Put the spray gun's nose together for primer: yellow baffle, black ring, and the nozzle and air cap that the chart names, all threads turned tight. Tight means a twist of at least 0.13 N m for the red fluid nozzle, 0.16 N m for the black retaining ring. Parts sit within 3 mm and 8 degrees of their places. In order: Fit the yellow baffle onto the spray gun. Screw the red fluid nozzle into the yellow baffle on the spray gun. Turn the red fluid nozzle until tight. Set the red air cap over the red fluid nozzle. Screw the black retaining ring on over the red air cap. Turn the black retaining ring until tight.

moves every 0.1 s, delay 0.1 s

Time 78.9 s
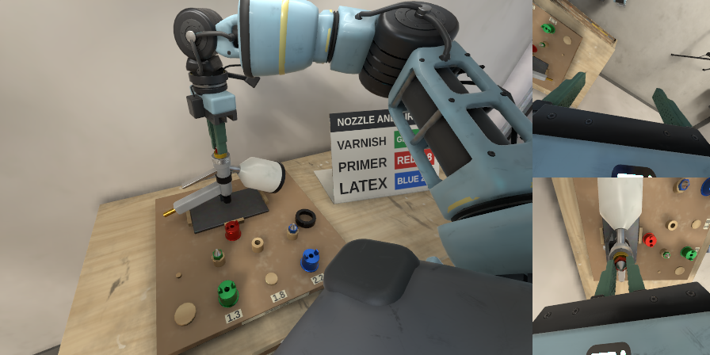C537 R471561357500600500540500408018e547509340 L420512241501600500430500429110e398493177 E454538

R499501500500536500500
R500501500500515500500
hold
hold
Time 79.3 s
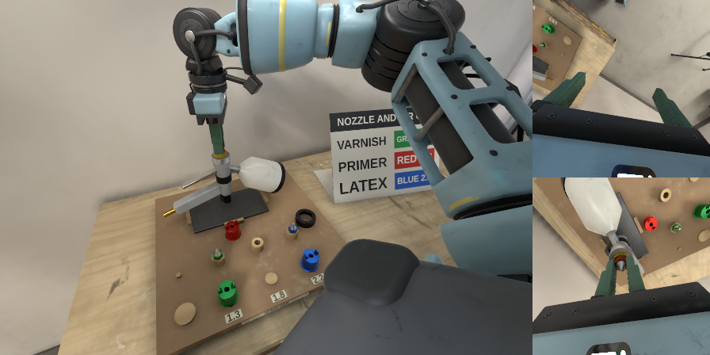C537 R472561357500600500508500400018e547507339 L420511241501600500430500429110e398493177 E454538

R500501500500500500510
hold
hold
hold
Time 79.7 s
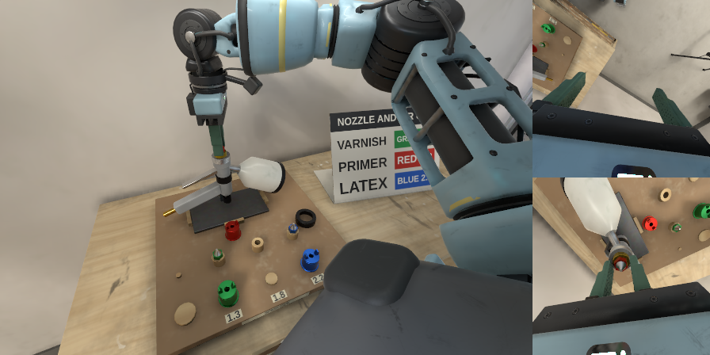C537 R472561357500600500508500400028e547508339 L420511241501600500430500429110e398493177 E454538

R500499500500494500500
R500499500500475500500
R500500500500459500500
R500501500500454500500
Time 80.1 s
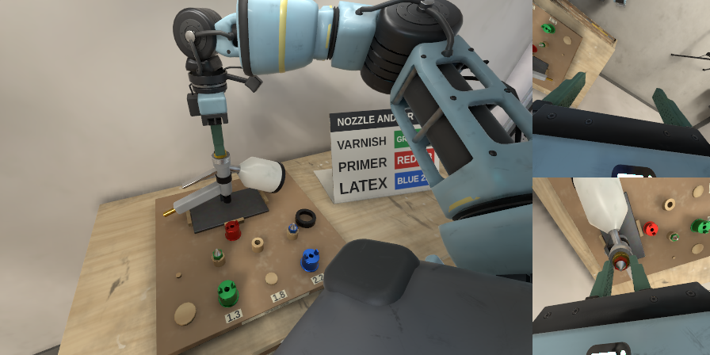C537 R472561357500600500541500409028e547509340 L420511241501600500430500429110e398493177 E454538

R500500500500453500500e500504502
R500500500500452500500
R500499500500452500500
R500501500500452500500
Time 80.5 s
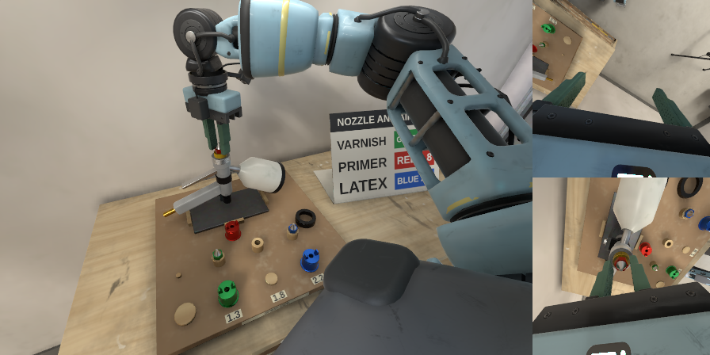C537 R471561357500600500595500468028e547512341 L420512241501600500430500429110e398493177 E454538

R500500500500453500500
R500500500500453500500e500503501
R500500500500452500500
R500500500500452500500
